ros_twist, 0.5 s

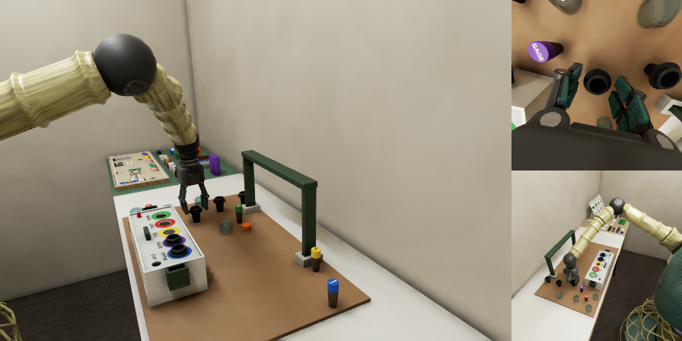R 765 15 71, 1 -1 -100, 100 -6 1, 58. Base. Camera 435 -1068 538, 45 84 -30, 87 -48 -5

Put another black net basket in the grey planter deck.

twist: {linear: {x: 0.000, y: 0.000, z: 0.000}, angular: {x: 0.00, y: 0.00, z: 0.00}}
gripper: {position: 0.033}
cmd_vel: {linear: {x: 0.000, y: 0.000}, angular: {z: 0.000}}
